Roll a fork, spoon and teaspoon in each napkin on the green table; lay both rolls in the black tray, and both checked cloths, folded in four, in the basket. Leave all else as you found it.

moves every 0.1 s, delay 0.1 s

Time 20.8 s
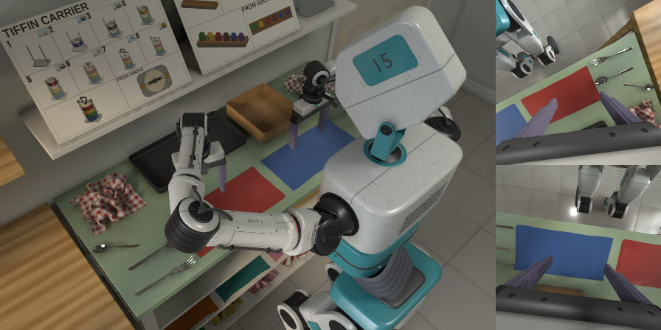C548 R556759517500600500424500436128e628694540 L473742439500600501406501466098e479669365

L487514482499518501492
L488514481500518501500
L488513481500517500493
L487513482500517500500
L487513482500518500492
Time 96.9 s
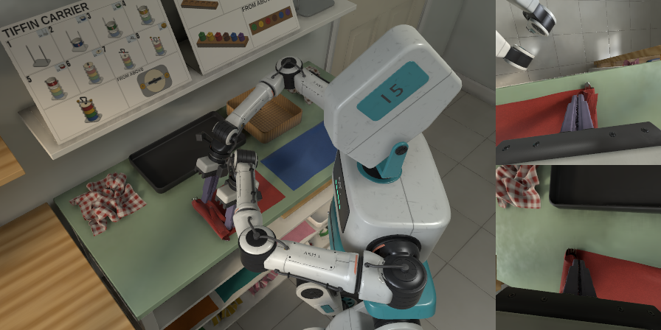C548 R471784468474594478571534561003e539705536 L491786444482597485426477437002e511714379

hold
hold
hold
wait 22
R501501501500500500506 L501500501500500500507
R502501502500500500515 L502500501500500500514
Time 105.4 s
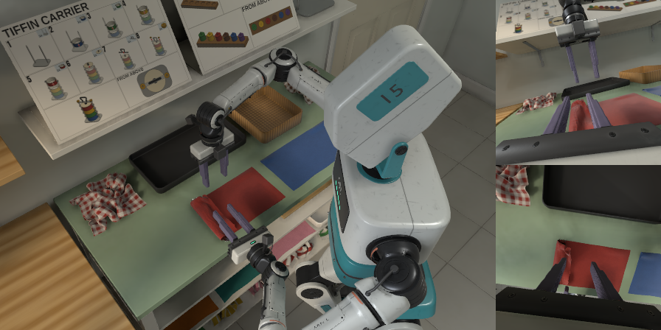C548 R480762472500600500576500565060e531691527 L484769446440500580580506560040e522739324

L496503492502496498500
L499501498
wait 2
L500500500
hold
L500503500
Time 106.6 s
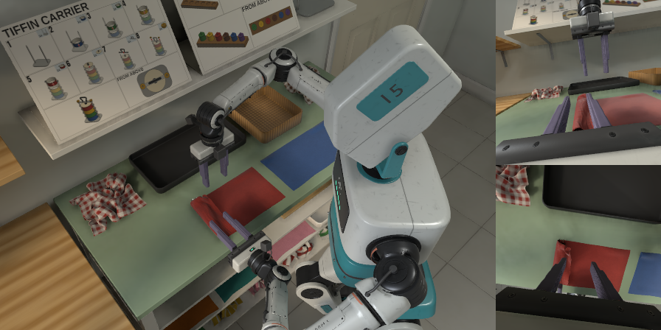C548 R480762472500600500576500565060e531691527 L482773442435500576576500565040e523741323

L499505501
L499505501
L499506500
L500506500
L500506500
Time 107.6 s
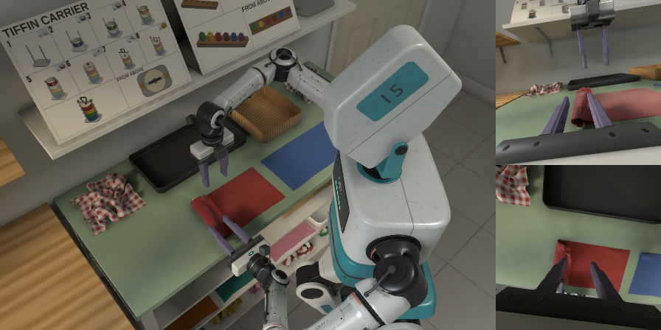C548 R480762472500600500576500565060e531691527 L481779443435500576576500565045e524744325

L500506500e499501503
L500506500e499501504
L500505500e500502503
L500506500
L500506500
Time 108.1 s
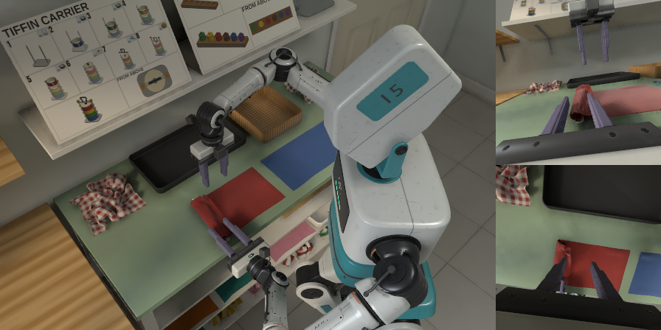C548 R480762472500600500576500565060e531691527 L481782443435500576576500565045e524745326

L500505500
L500504500
L500504500
L500503500
hold
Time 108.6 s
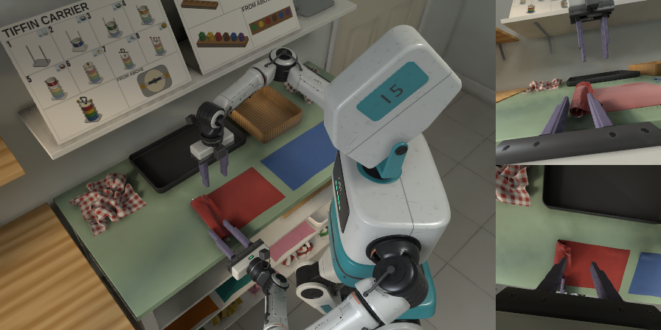C548 R480762472500600500576500565060e531691527 L481785443435500576576500565045e525746327

hold
L500501500500500500493
hold
hold
hold
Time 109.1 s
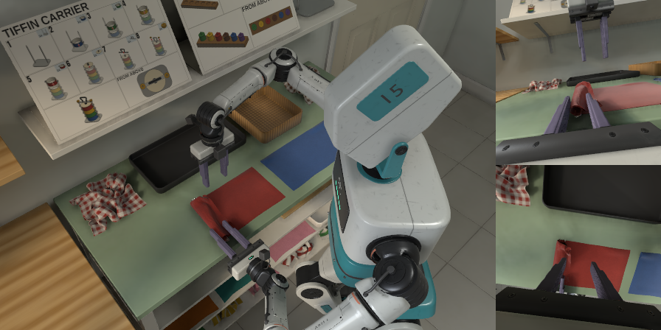C548 R480762472500600500576500565060e531691527 L481785443435500576576500565039e525747327

L500500500500500500492
hold
L499501499499500500490
L499501499499500500490
L500500500
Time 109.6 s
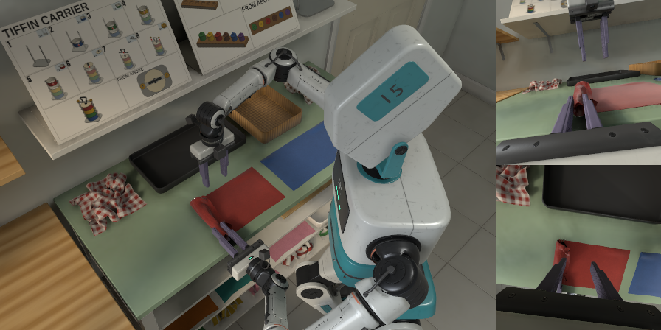C548 R480762472500600500576500565060e531691527 L481785443435500576576500565022e525747327

L500500500500499500493
hold
hold
L500500500500500500493
hold
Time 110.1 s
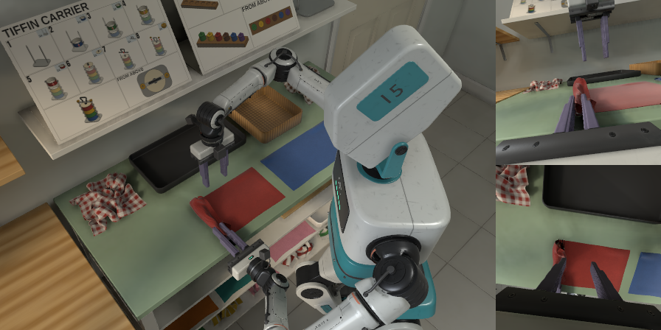C548 R480762472500600500576500565060e531691527 L481785443435500576576500565014e525747327

L500501500
L500501500500500500493
L500501500500500500493
L500501500
hold
hold
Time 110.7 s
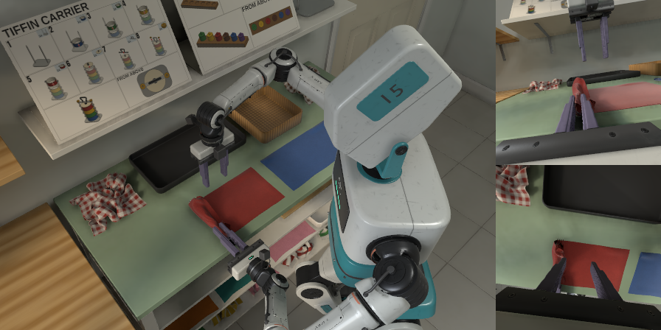C548 R480762472500600500576500565060e531691527 L481785443435500576576500565014e525747327

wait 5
L500500500498500502500
L501499500495500505500
L501498500492500508500
L500497501490500511500e495494503
L500496501489500513500
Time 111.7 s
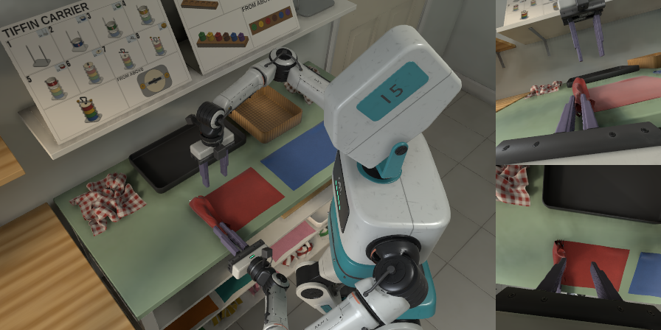C548 R480762472500600500576500565060e531691527 L482784443435500576575513564014e524746327

L500496501489499513500
L501496501489499513500
L501497501489500513500
L501497501489500513500e494493503
L501497501489500514500
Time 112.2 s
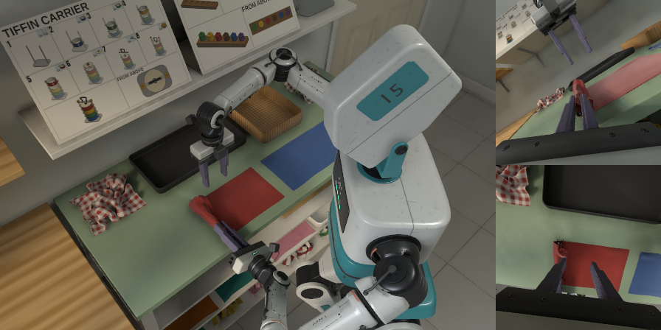C548 R480762472500600500576500565060e531691527 L482783444435500576568544558014e522744328

L501498501489500514500
L501498501489500513500
L501498501489500513500
L501499501489500513500
L501499501489500513500e495494505
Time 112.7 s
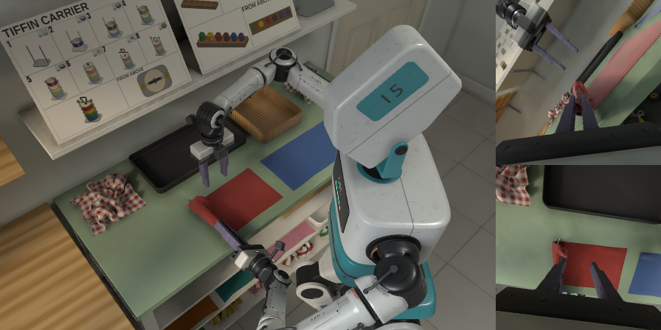C548 R480762472500600500576500565060e531691527 L483782444435500576553571546014e520741330

L501499500489500513500
L501500500489500513500
L501500501489500513500
L501500501489500514500
L501500501489500514500e502504499
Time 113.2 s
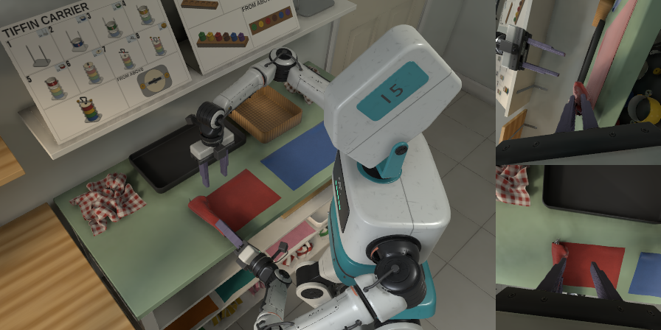C548 R480762472500600500576500565060e531691527 L483782445435500576533590528013e518739332

L500500501489500513500
L500500500489500513500
L501500501489500513500
L501501501489500513500
L501500500489500513500e501502501
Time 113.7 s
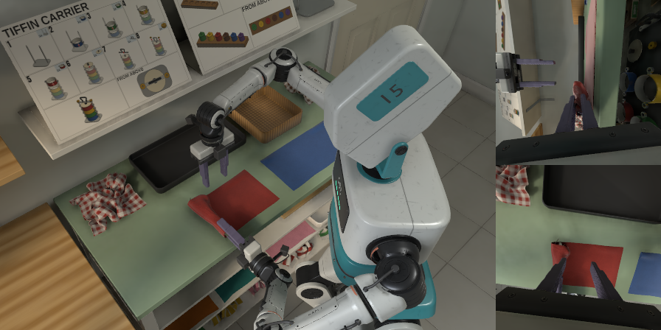C548 R480762472500600500576500565060e531691527 L484782445435500576509599507013e518739333

L500500500489500513500e504505497
L501500501489500513500
L501500501489500514500
L501499501489500514500
L501499501489500513500e500501501
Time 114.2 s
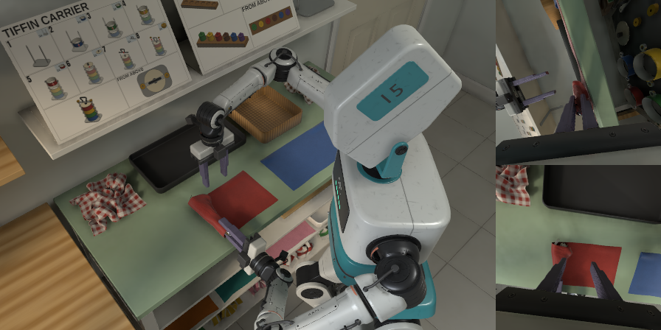C548 R480762472500600500576500565060e531691527 L484782445435500576483597485013e518739333

L501499501490500513500e503504498
L501500501490500512500
L501500500492500510500
L501499500495500507495
hold
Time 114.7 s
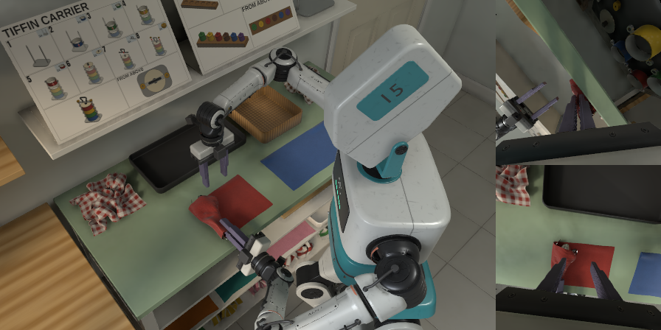C548 R479762472500600500576500565060e531691527 L485782446435500576463588469007e518739333

L500500501
L500500501500500500500
hold
hold
hold
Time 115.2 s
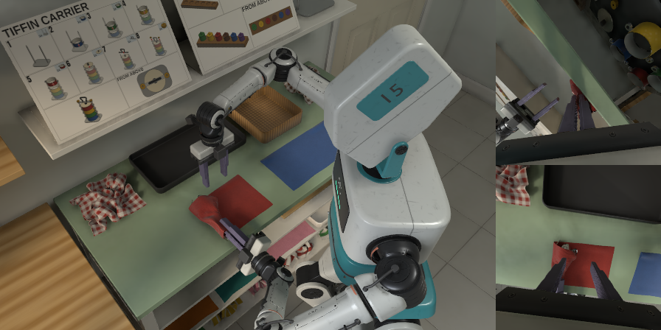C548 R480762472500600500576500565060e531691527 L485782446435500576462587468006e518739334

hold
L500500500498500503500
L500500500495500506500
L500500500492500509500e501502498
L500500500490500512500e503505496
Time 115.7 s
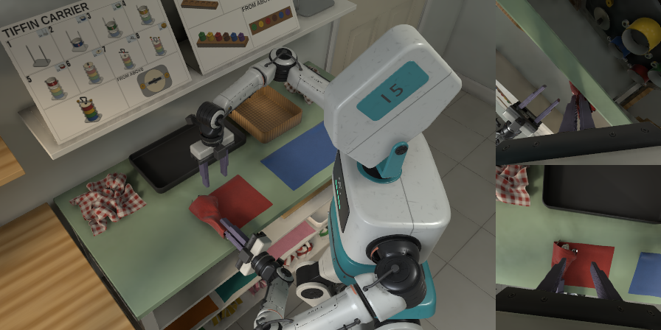C548 R480762472500600500576500565060e531691527 L485782446435500576457582463006e518739334

L501500500489500513500
L500499500488500513500
L500500500488500514500
L500500500489500514500e501501500
L500500500489500514500e504505497
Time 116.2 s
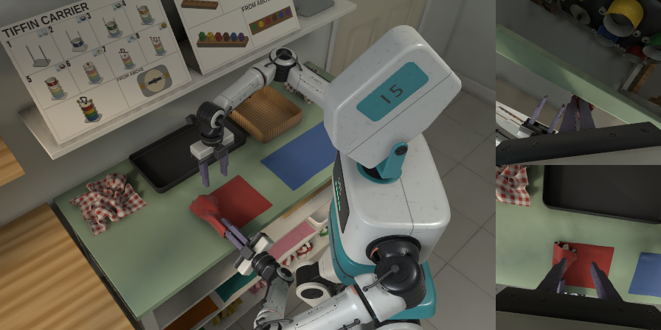C548 R480762472500600500576500565060e531691527 L485782446435500576439559448006e517739334

L500500500488500514500
L500500500488500514500
L500499500488500513500
L501499500488499513500e500501500
L501500501489500514500e503505498
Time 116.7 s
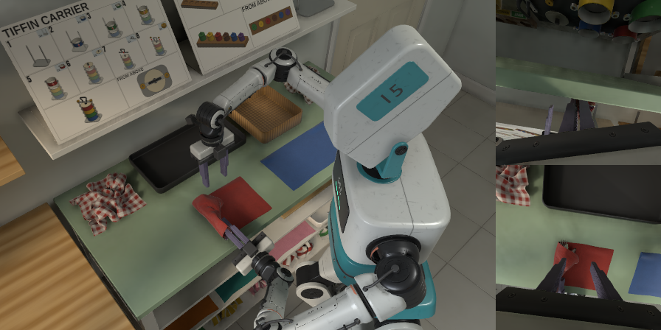C548 R480762472500600500576500565060e531691527 L485782446435500576427528438006e517739334

L500501500489500514500
L500500500488500514500
L500499500488500513500
L500499500489500513500e500500500
L500500500492500510500e504505496
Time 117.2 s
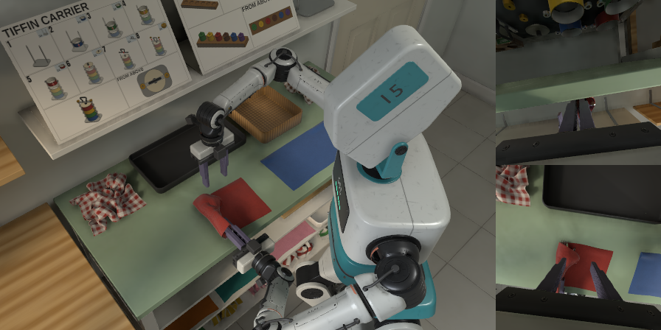C548 R480762472500600500576500565060e531691527 L485782446435500576424494435006e517739334

L500500500495500507500
L500500500497500504500
hold
hold
L500499500498500502500
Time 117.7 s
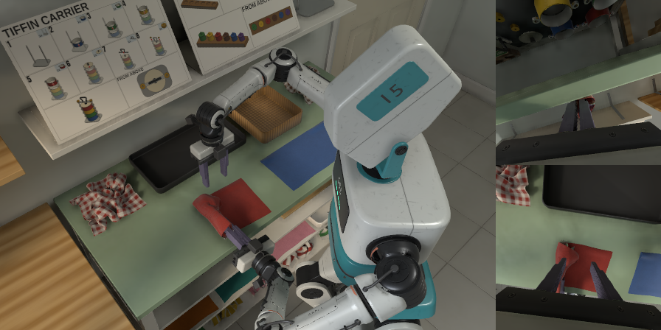C548 R480762472500600500576500565060e531691527 L485782446435500576425482436006e518740334

L500499500496500505500
L500500500493500508500
L500500500491500511500
L500500500490499512500e501502500
L500500500489499513500e504506497
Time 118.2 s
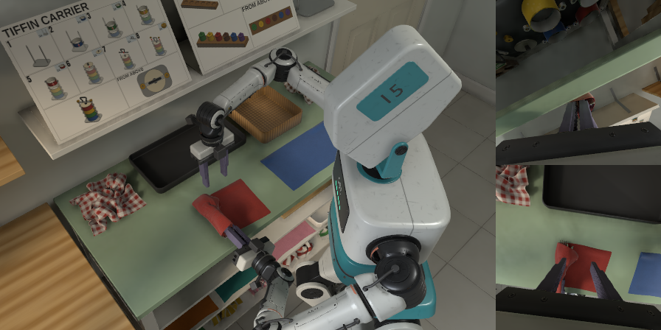C548 R480762472500600500576500565060e531691527 L485782446435500576429464439006e517739334

L501500500489500513500
L501500500489500513500
L500500501489500513500
L500499500489500513500e501501499
L500499500489500513500e504505496
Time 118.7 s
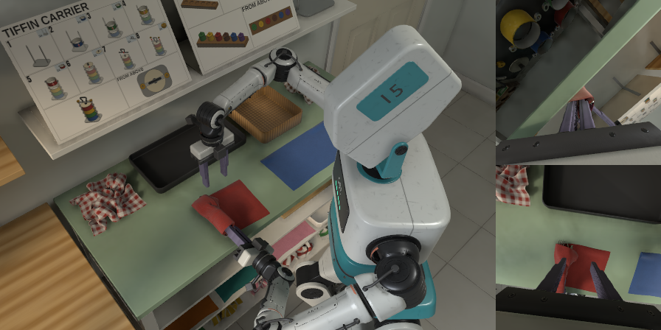C548 R480762472500600500576500565060e531691527 L485782447435500576442436450006e517739335

L500500500489500513500
L500500500489500513500
L500500500489500512500
L500500500489499512500
L500500500489499513500e500501501
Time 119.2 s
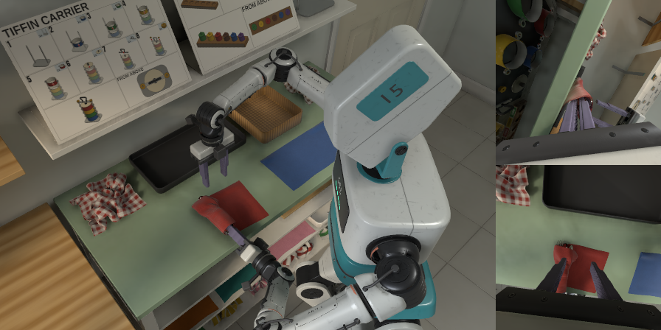C548 R480762472500600500576500565060e531691527 L485782446435500576460415466006e518739334

L500500500490500513500e503505497
L500500499490500512500
L500500500492500509500
L500500501495500506500
L500500500497499503500
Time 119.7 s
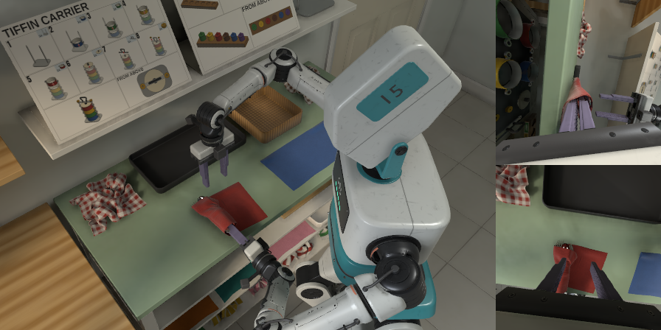C548 R480762472500600500576500565060e531691527 L486782447435500576479404482006e518739334

L500500499
hold
hold
hold
hold
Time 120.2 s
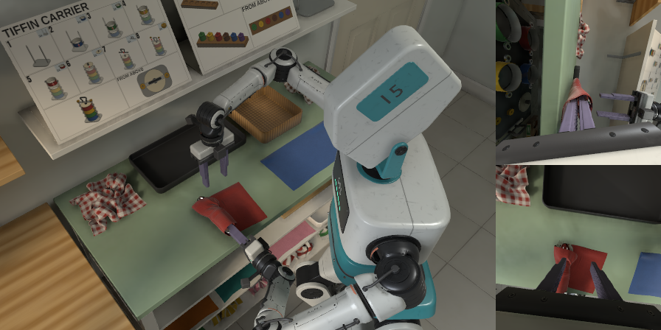C548 R480762472500600500576500565060e531691527 L486782447434500576480403483006e517739335

hold
hold
hold
hold
hold
